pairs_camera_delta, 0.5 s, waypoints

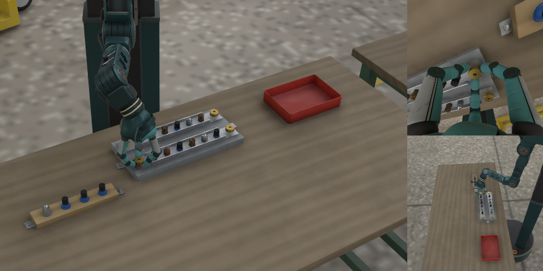R -172 64 1807, -4 77 63, -92 -27 28, 27, tips 0 -22 152, 18 11 152, -19 11 152. Base. Camera 1229, 4 -78 -63

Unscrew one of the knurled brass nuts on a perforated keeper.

position x=+0 y=-1 z=+0 rotation rx=-1.8 ry=+31.7 rz=+25.7 grip=-7 thumb thumb_x=+0 thumb_y=+5 thumb_z=+0 index index_x=-3 index_y=-2 index_z=+1 middle middle_x=+2 middle_y=-2 middle_z=+1
